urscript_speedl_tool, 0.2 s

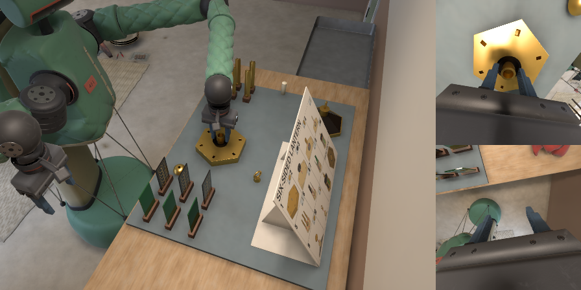R -393 644 422, 0 100 0, -30 0 -96, 72. L -20 845 782, 0 100 0, -94 0 33, 40. Base. Camera 918, -3 75 66, 100 3 0

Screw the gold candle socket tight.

speedl(in_tool([0.000, 0.000, 0.000, 0.00, 0.00, 0.00]), a=5) # right
rq_move(87) # right
speedl(in_tool([0.000, 0.000, 0.000, -0.01, 0.00, -2.01]), a=5) # left
rq_move(162) # left
set_base([0.000, 0.000, 0.00])
